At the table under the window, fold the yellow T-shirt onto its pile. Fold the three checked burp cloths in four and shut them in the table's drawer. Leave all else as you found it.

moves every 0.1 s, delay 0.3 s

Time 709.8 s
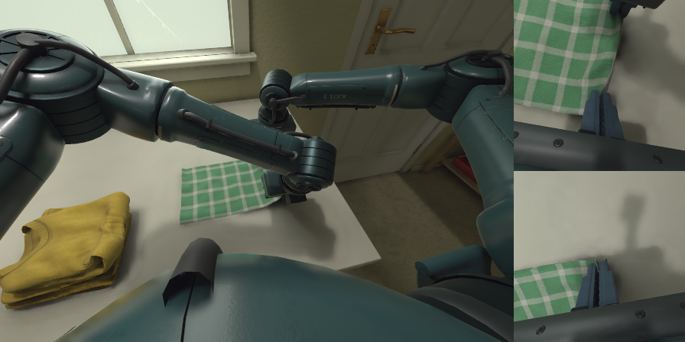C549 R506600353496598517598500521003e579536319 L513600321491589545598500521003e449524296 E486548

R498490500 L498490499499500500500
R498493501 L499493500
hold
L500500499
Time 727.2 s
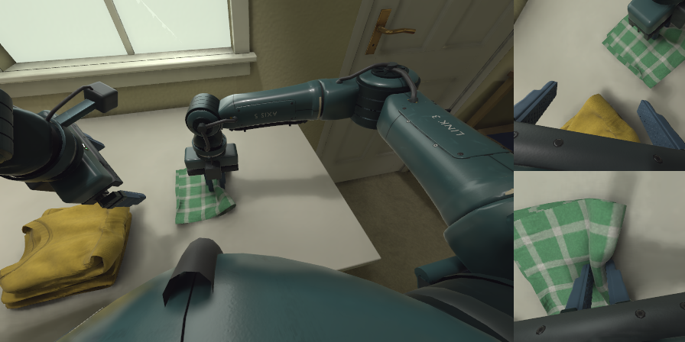C549 R471605326495600499598505518016e550541324 L437567306489585552564546439110e375509249 E486548

R500504500500500500496
hold
R500503499
hold
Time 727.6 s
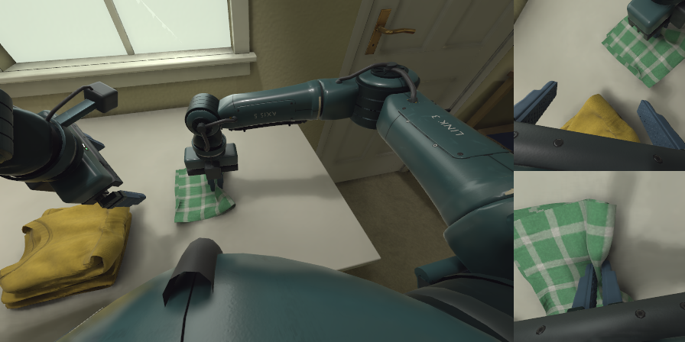C549 R471605326495600500598505518006e549541324 L437567306489585552564546439110e375509249 E486548

R500503500499500500497
hold
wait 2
R499498499500501499500
R498492499
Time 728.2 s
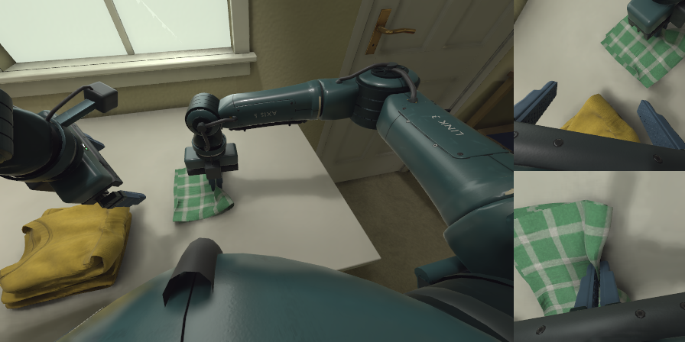C549 R471605326495600499598505518005e549541324 L437567306489585552564546439110e375509249 E486548

R496483498500500499500
R496477498
R496476498501498498500
R496477498501497498500
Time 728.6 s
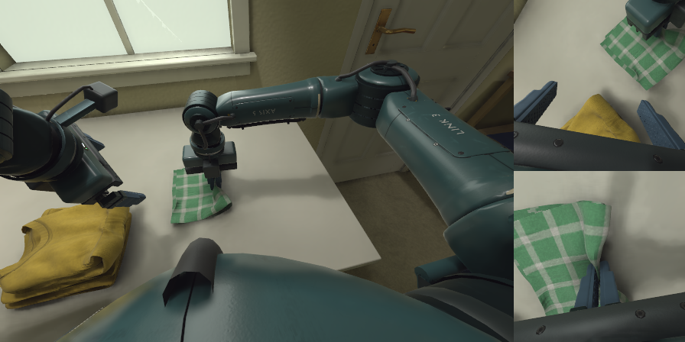C549 R471602325496600499598504517005e548540324 L437567306489585552564546439110e375509248 E486548

R495476497500494498500
R494477497500492498500
R494479497500492498500
R495482498500493498500
